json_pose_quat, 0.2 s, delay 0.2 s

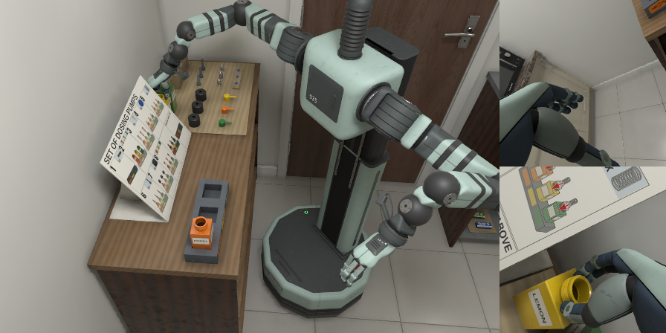R 438 -536 127, -1 -1 -100, 97 -23 -1, 30, tips 13 19 104, 20 61 105, 5 63 105, -8 34 53. L 341 417 193, 1 0 -100, -100 6 -1, 81, tips 13 10 103, 18 -89 104, 3 -89 105, -11 -90 102. Base. Camera 831 685 1067, -38 -57 -73, -84 55 0
{"right": {"position": [0.438, -0.536, 0.127], "rotation": [0.000, -0.785, -0.619, 0.007], "gripper": 0.030, "thumb": [0.013, 0.019, 0.104], "index": [0.020, 0.061, 0.105], "middle": [0.005, 0.063, 0.105], "ring": [-0.008, 0.034, 0.053]}, "left": {"position": [0.341, 0.417, 0.193], "rotation": [0.004, -0.686, 0.728, -0.002], "gripper": 0.081, "thumb": [0.013, 0.010, 0.103], "index": [0.018, -0.089, 0.104], "middle": [0.003, -0.089, 0.105], "ring": [-0.011, -0.090, 0.102]}, "base": [0.000, 0.000, 0.000]}

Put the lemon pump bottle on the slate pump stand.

{"right": {"position": [0.438, -0.536, 0.142], "rotation": [0.000, -0.785, -0.619, 0.006], "gripper": 0.015, "thumb": [0.015, 0.043, 0.096], "index": [0.019, 0.048, 0.102], "middle": [0.005, 0.049, 0.101], "ring": [-0.008, 0.034, 0.051]}, "left": {"position": [0.341, 0.418, 0.193]}}
